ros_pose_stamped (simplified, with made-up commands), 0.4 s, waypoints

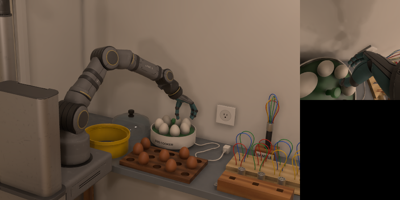R 611 -199 956, 0 0 -100, 68 -74 0, 49, tips 13 8 104, 18 70 105, 3 70 105. Base. Camera -1160 -934 1701, 84 43 -33, 47 -88 3
pose: {position: {x: 0.6106, y: -0.1986, z: 0.9558}, orientation: {x: -0.932, y: -0.363, z: 0.001, w: 0.000}}
gripper: {position: 0.0493}
thumb: {thumb_x: 0.0127, thumb_y: 0.0081, thumb_z: 0.1045}
index: {index_x: 0.0176, index_y: 0.0700, index_z: 0.1055}
middle: {middle_x: 0.0031, middle_y: 0.0702, middle_z: 0.1054}
base: {forward: 0.0000, left: 0.0000, turn_left: 0.000}

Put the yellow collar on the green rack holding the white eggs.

pose: {position: {x: 0.5588, y: -0.1338, z: 0.9888}, orientation: {x: -0.906, y: -0.424, z: -0.001, w: -0.001}}
gripper: {position: 0.0372}
thumb: {thumb_x: 0.0128, thumb_y: 0.0171, thumb_z: 0.1045}
index: {index_x: 0.0176, index_y: 0.0634, index_z: 0.1050}
middle: {middle_x: 0.0031, middle_y: 0.0642, middle_z: 0.1050}
